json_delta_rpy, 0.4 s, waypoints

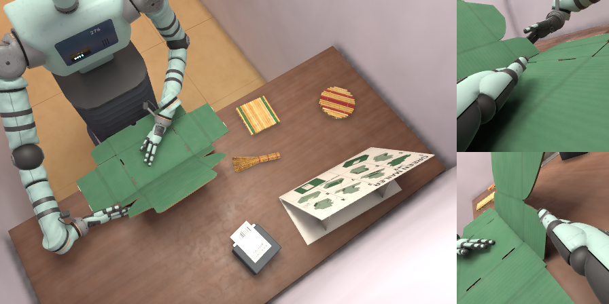R 488 -213 819, -71 63 -31, 70 68 -23, 25, tips 46 87 62, 23 121 82, 4 129 86. L 366 -7 748, -1 -60 -80, -83 45 -33, 25, tips 47 -88 62, 22 -121 82, 4 -129 85. Base. Camera 959 -75 2051, -29 23 -93, 56 83 3

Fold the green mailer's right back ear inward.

{"right": {"position": {"x": -10.3, "y": 2.2, "z": 0.0}, "rotation": {"roll": 0.0, "pitch": 0.1, "yaw": 0.5}, "index": {"index_x": 0.0, "index_y": -0.6, "index_z": -0.7}, "middle": {"middle_x": 0.0, "middle_y": 0.7, "middle_z": -0.8}}, "left": {"position": {"x": -1.0, "y": 1.3, "z": -8.9}, "rotation": {"roll": 1.1, "pitch": 2.9, "yaw": 0.2}, "grip": 0.12, "thumb": {"thumb_x": 0.0, "thumb_y": -0.1, "thumb_z": -0.1}, "index": {"index_x": -0.2, "index_y": -0.3, "index_z": -0.8}, "middle": {"middle_x": -13.1, "middle_y": 26.0, "middle_z": 18.0}}, "base": {"forward": -0.1, "left": -0.1, "turn_left": 0.0}}
